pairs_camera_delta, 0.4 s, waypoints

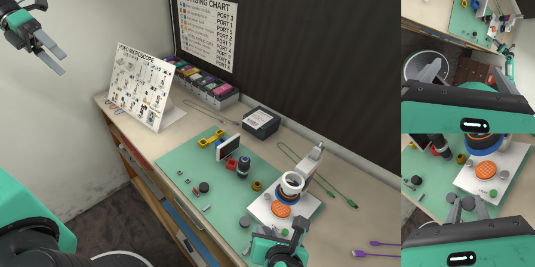R 173 257 564, 8 -2 100, 98 19 -7, 28. L -378 -189 577, 64 69 34, 55 -9 -83, 110. Camera 651, -3 -73 -68

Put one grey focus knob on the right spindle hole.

R: position x=+61 y=-23 z=-36 rotation rx=+12.7 ry=-3.4 rz=+29.3 grip=-28 | L: position x=+0 y=+0 z=+0
